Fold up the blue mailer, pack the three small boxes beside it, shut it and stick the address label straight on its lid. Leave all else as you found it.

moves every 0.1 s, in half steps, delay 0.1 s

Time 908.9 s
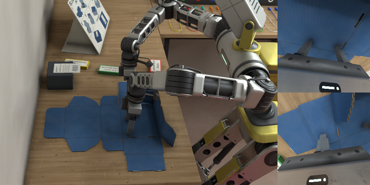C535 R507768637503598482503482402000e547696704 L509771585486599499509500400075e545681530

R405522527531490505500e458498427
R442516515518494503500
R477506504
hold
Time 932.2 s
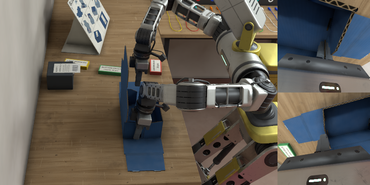C535 R517750630493600494509494401000e545683697 L517771569482598498510500400002e552682513

R484542597504500495500e539524556
R485548594506500494500
R485550591507500496500
R488552592507500496500
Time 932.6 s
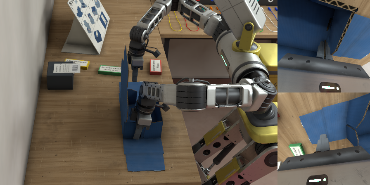C535 R514760651497600496509497401000e554688710 L517771569482598498510500400002e552682513

R490556591504500495500
R490552584504500495500
R493532552
hold
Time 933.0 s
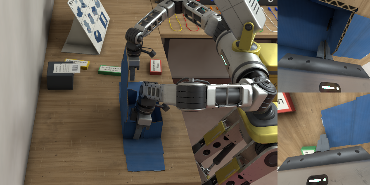C535 R512771670500600500509500400000e561695718 L517771569482598498510500400002e552682513

hold
R499500498
hold
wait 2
R500508500
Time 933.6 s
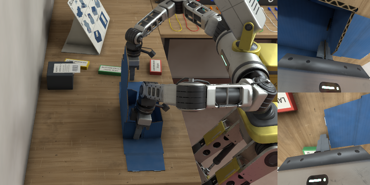C535 R512771670500600500509500400000e561695718 L517771569482598498510500400002e552682513

R500512500500502500500
R501510490
R501504481
R502504483
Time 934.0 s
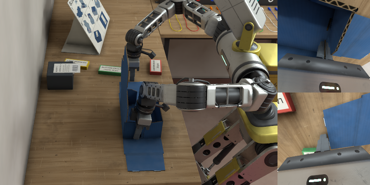C535 R512772669500600500508500400000e561695718 L517771569482598498510500400002e552682513

hold
hold
R500490493
R500474491
R499462487e503484501
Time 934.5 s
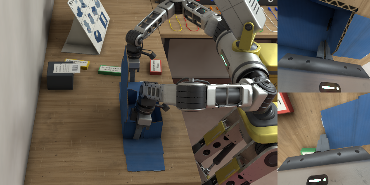C535 R513771668500600501508501400000e560695717 L517771569482598498510500400002e552682513

R499460482e497480495
R500464477
R500466472
R502468467
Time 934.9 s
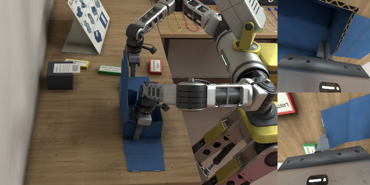C535 R513763666500600501508501400000e560692717 L517771569482598498510500400002e552682513

R501476469
R498508504
R495542540
R495566544
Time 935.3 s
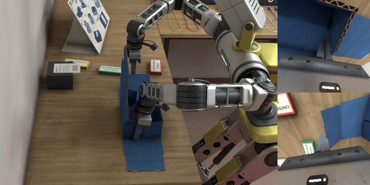C535 R513759664500600501508501400000e560690716 L517771569482598498510500400002e552682513

R496570525
R498546501
R500510484
R501478478e494484494
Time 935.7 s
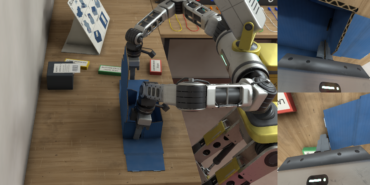C535 R512771669500600500509500400000e561695718 L517771569482598498510500400002e552682513

R501458478
R502454467493500500500
R501460458485500497500
R502472448473500497500
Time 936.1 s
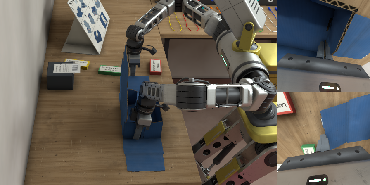C535 R513764665500600499508499400000e560692717 L517771569482598498510500400002e552682513

R504484438464500498500
R506500430459500496500
R504508442461500497500
R502536467476500498500
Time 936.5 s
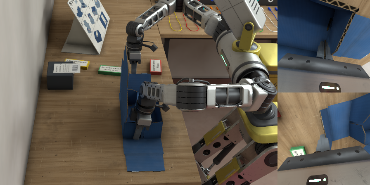C535 R514759653502597476508476403000e561694718 L517771569482598498510500400002e552682513

R501564486e489520493
R500578493 L497516502
R496542493
R499492494
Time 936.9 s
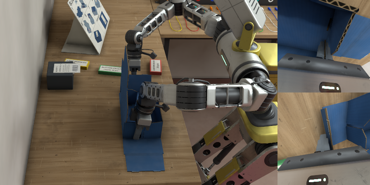C535 R514769649504594466508466406000e560698717 L517771569482598498510500400002e553682513

R499458489
R499440475
R500434461499500503510
R502436443498502508506
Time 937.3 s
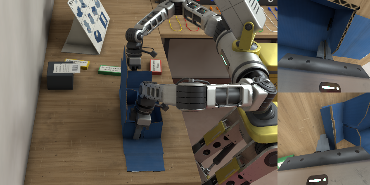C535 R514763647503594466508466406000e560696717 L517771569484599499510500401002e552682513

R503448436498504513536e486468483
R499474459498506513500e491480489
R498496485498504513540e504496502
R495508496498504513539
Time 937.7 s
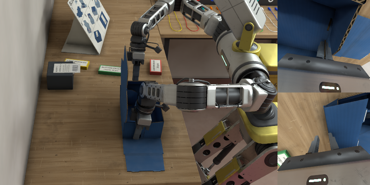C535 R515751636495594465508466406045e558691714 L516771569482598498510500401002e552682513

R497510490499504510508
R501500462500504507500
R504496438502504508482
R506500425501504511500
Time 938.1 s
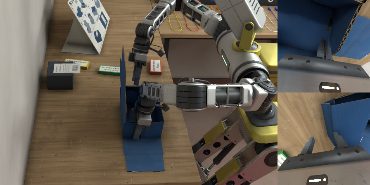C535 R515751633487592464508465407064e557690714 L516771569482598498510500401002e552682513

R505512428501506513511
R505532444513506515500e454484443
R500544472526504517496e455482438
R498548492533502513500e459488436
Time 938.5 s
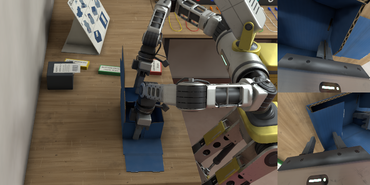C535 R516753619476592469508470405058e548687704 L516771569482598498510500401002e552682513

R498550504535500505479e462494434
R496546514532500503500
R500542512522500501500
R497528511512500500500
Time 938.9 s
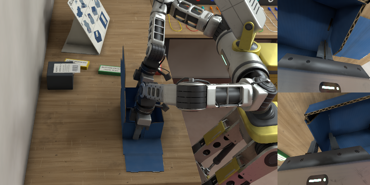C535 R516762619470595492509495401033e540685690 L516771569482598498510500401002e552682513

hold
hold
R499504505
R497504506502500499482
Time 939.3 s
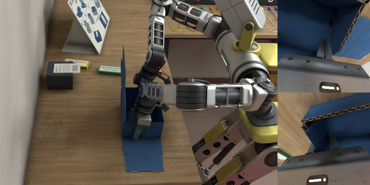C535 R516766620469595497509499400033e539686688 L516771569482598498510500401002e552682513

R489506513
R482512522502502499490
R485518513500500500500
R491522508
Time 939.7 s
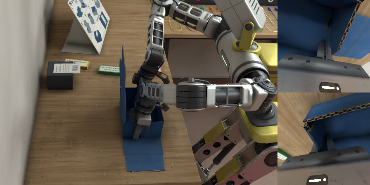C535 R514766622469595497508499400019e540687690 L516771569482598498510500400002e552682513

R494516506
R494510506502500499481
hold
R494508501500500500500
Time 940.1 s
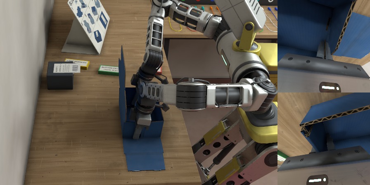C535 R514768623470595497508500400012e540688690 L516771569482598498509500400002e552682513

R495508499
hold
hold
hold
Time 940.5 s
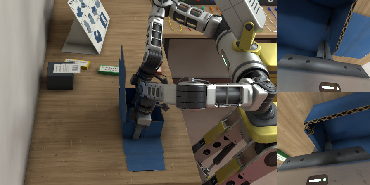C535 R514768623470595497509500400008e540688690 L516771569482598498509500400002e552682513

R495504503515502503510
R494498506527502503508
R494500506525502504500
R496500505
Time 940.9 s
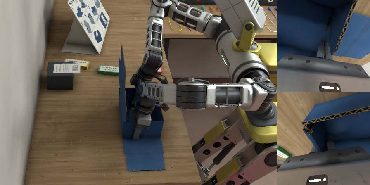C535 R514768623469595505509508401017e538687686 L516771569482598498510500400002e552682513

R498514501504502500497
R498530501
R498542501
R498552501
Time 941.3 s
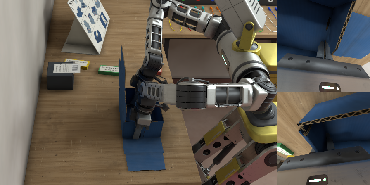C535 R513769624468594509509512401018e537687684 L516771569482598498510500400002e552682513

R498550501
R497544499504500502508
R496530500505500504508
R496518500
